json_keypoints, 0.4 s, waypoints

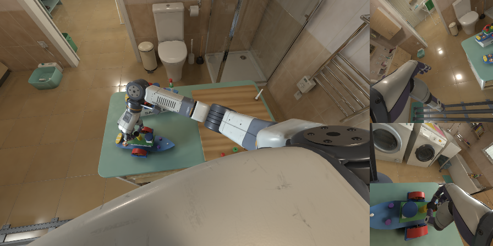R 452 70 120, 0 0 -100, -51 86 0, 10, tips 18 29 107, 18 63 108, 7 45 64, -10 43 56, -22 42 51. L 338 506 532, 0 0 -100, -100 0 0, 96, tips 15 12 123, 21 -106 124, 4 -106 125, -13 -107 122, -28 -104 102. Base. Head -23 60. Camera 111 -26 707, 46 -19 -87, -39 -92 0
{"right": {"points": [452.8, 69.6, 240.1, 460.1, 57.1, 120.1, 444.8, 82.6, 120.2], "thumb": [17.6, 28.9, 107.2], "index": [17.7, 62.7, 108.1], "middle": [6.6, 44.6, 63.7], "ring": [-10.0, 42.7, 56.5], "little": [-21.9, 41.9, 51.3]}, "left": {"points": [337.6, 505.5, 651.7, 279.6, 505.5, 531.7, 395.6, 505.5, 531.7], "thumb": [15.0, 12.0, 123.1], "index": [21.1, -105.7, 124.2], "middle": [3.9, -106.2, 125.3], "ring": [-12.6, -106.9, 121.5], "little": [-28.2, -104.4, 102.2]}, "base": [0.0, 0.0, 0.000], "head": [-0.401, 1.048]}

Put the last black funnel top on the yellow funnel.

{"right": {"points": [451.3, 67.0, 237.4, 458.3, 59.5, 117.4, 448.0, 76.7, 117.4], "thumb": [17.5, 31.5, 105.5], "index": [18.4, 57.1, 105.5], "middle": [6.6, 44.6, 64.9], "ring": [-10.1, 42.8, 57.0], "little": [-21.3, 41.4, 51.8]}, "left": {"points": [337.6, 505.8, 651.6, 279.7, 505.8, 531.6, 395.7, 505.7, 531.6]}, "base": [0.0, -0.2, 0.001], "head": [-0.399, 1.048]}
